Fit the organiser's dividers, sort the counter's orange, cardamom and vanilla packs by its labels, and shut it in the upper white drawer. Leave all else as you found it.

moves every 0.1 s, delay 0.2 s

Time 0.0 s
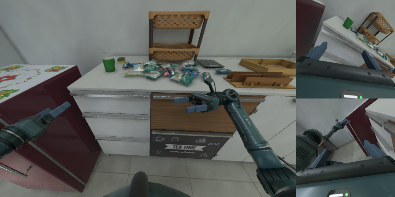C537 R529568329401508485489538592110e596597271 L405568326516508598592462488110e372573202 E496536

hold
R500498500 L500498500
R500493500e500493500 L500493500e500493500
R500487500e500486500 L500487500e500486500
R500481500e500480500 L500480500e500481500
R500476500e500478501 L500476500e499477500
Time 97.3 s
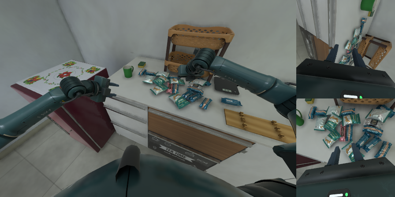C544 R547580375500577564600501500037e606553296 L453589357539561568531421553044e379571267 E492544

L507535508508500495500
L509542510510500494500
L509547511511500493500
L509548512512500493500
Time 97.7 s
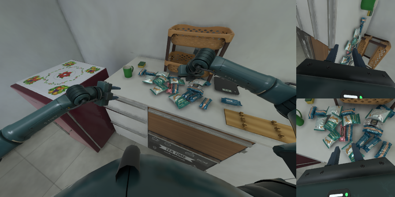C544 R547580375500577564600501500037e606553296 L455599360542553573527415546044e382581263 E492544

L509549512512500493500
L510550511512500493500e534539486
L509550510512500494500e536534490
L509548511511500494500
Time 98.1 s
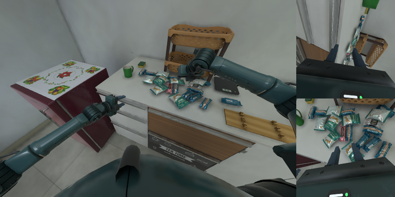C544 R547580375500577564600501500037e606553296 L458617364547538580519408533044e389592259 E492544

L509537515509499495500
L510525518506499496500e521500523
L511513520503500498500
L510507521
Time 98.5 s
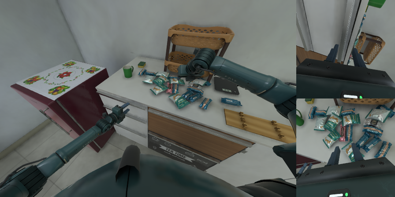C544 R547580375500577564600501500037e606553296 L463638369549520585509402518044e404601262 E492544

L510504518
L508503514
hold
L502500504
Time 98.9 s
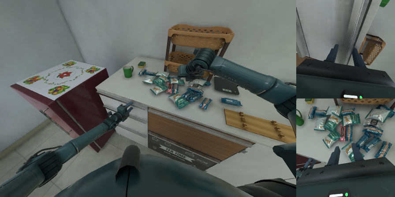C544 R547580375500577564600501500037e606553296 L467641377550518585509402516044e409598269 E492544

L501500504499499500460
L501500503499499500460
L501500503499500500460
L501504503498500501464
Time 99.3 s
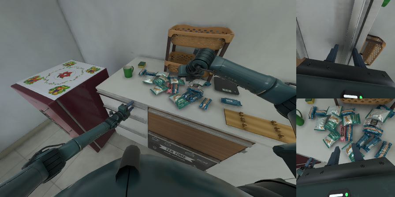C544 R547580375500577564600501500037e606553296 L468641378549517585508402515044e411598271 E492544

hold
hold
hold
hold
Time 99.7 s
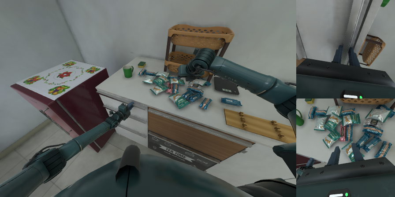C544 R547580375500577564600501500037e606553296 L468641378549517585508401515020e411598271 E492544

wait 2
R500503504500501500500 L498502497
R499506508 L496502492499500501500
R498509511500502500500 L492503483
R498509512500503500500 L488503472
R497510514500503500500 L482503459
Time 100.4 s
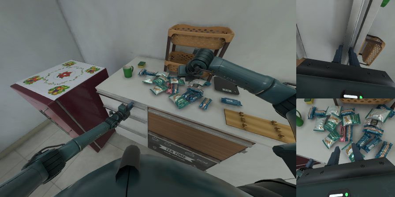C544 R547581376500577564600501499037e605554296 L468641377549517585508401515020e410599270 E492544

R497512516500503500500 L479503452
R497515519500503500500 L478503450
R497516521500504499500 L478503451499501501500
R497516521501504499500 L478503451
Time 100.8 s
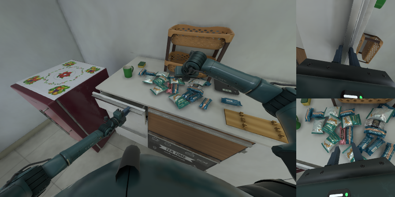C544 R546586383503577564600501494037e601556300 L462641364549517586508401515020e402602256 E492544

R497516521501504500500 L478503451e478494455
R498517521500504500500 L478503451
R497516521500504500500 L478503451
R496516521500504500500 L478503451
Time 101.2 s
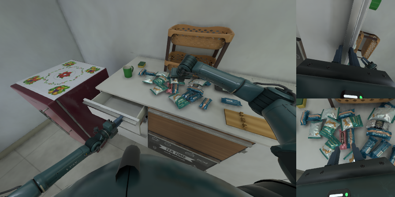C544 R545593392507577564599500489037e594559304 L452641344549516586507401515020e391602237 E492544

R496516521501503500500 L478503451
R497516522501503500500 L478503451
R497515521500504500500 L478503452
R497514520500504500500 L478503452e482471473
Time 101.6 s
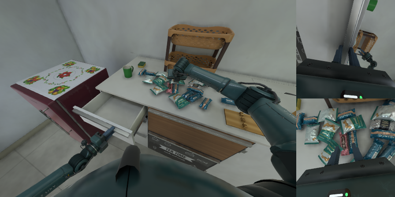C544 R543601402511577563599500483037e583562310 L442641322549516586507401515020e381592218 E492544

R497513518501503500500 L478503453e484471476
R497512516501503500500 L481503460e487474483
R497510514500503499500 L485503469e490478489
R498509512500502499500 L490503479
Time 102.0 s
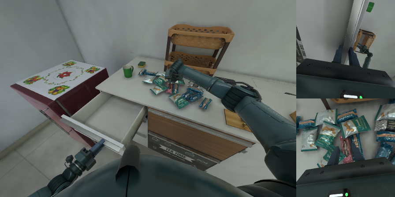C544 R542606410514577563598500478037e576563312 L434640305549516586507401514020e375583209 E492544

R498507510500501500500 L492503485
R499504505500501500500 L495503491
R499501502
hold
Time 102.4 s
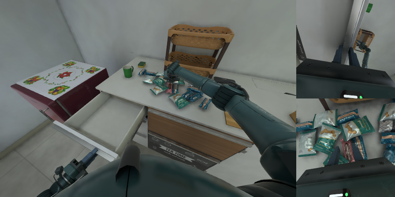C544 R542610415516577562597500475037e568563315 L429641295549516586507401514020e372577206 E492544

hold
R501508501500499500500 L499503499498501502516
R502517502500498500500 L498503498
R501522502500498500500 L496500493
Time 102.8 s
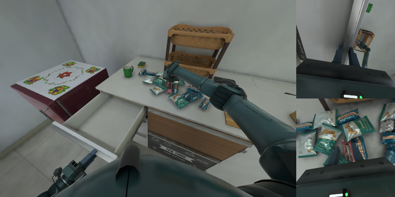C544 R541611415516577562597500475037e567563315 L429641294549516586507401514020e372576206 E492544

R500520501 L494495488
R500516500 L495489485500502501500
R500512500500500500516 L499481487500504501500
R500506500 L508469496499507501500
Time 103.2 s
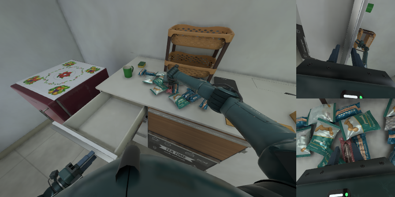C544 R542620416515577562597500477037e564566314 L427639290550518585509402516036e370571206 E492544

R500503500500500500505 L515462508498509503500
R500505500 L516466526499510510500
R500509500500500500497 L512474540500510517500
R500509500 L507482541500508518500
